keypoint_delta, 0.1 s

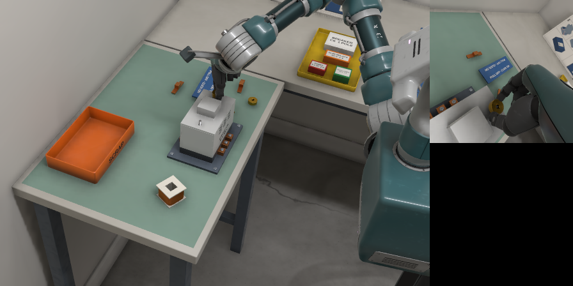R 66 853 1026, 0 100 -1, -11 1 99, 10, tips 16 28 124, 16 62 125, 7 44 65, -9 40 58, -21 40 53. Base. Camera 977, 5 71 70, 100 -7 0

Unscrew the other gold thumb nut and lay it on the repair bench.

R500500499506500515490499488t501518495i501486496m500500498r499501499l500500499 B500500500
